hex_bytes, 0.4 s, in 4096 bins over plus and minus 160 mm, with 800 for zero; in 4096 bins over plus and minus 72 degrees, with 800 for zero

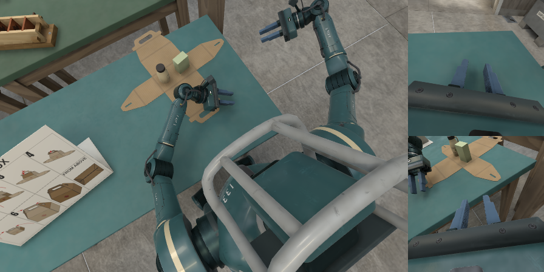R 219 731 628, -88 46 -10, -11 1 99, 29. L 81 794 376, 88 47 9, 10 0 -99, 32. Base. Camera 833, -4 96 26, 100 4 0

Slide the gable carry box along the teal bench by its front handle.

800800800800800800BCA800800800800800800B616FB5F8950
